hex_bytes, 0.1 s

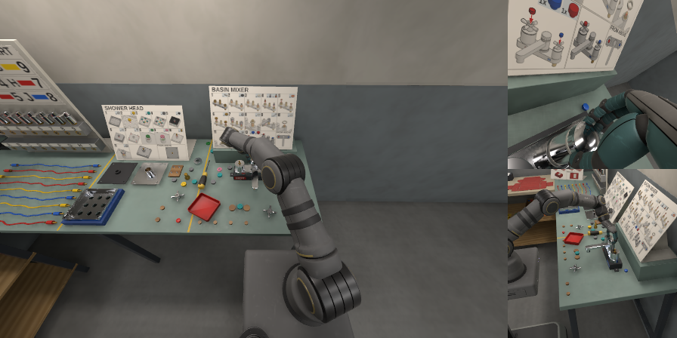R 4 607 564, 0 100 0, 92 0 38, 32, tips 12 17 104, 20 62 106, 5 61 105. Base. Head 0 50. Camera 1527, 0 77 64, 100 0 0

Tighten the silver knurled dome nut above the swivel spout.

8008008008018025989107FE7E28038028138037FE81E806800800800800800
